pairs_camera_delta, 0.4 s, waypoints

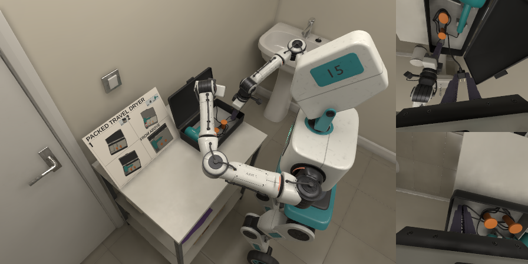R 201 -85 1454, -17 54 82, -56 63 -53, 3. L 78 -203 1237, 18 -13 97, -96 -22 15, 23. Base. Camera 1106, 2 -63 -78

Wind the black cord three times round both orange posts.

R: position x=+0 y=+1 z=+2 rotation rx=+0.0 ry=+0.3 rz=-0.3 grip=+17 | L: position x=+20 y=-40 z=+46 rotation rx=-0.5 ry=+2.1 rz=+2.8 grip=-23 | base forward=+0 left=+0 turn_left=+0.0
